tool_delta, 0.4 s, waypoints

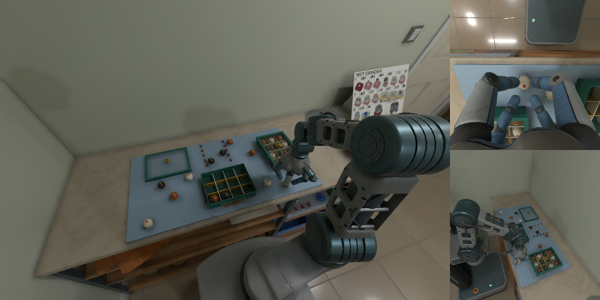R 264 636 431, -1 100 0, -89 -1 46, 36, tips 0 -28 157, 28 0 157, 0 27 158, -27 0 157. Base. Camera 705, 0 73 69, 100 0 0

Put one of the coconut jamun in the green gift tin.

R500498527500500500501i500500500m500500500r501500500 B500500500
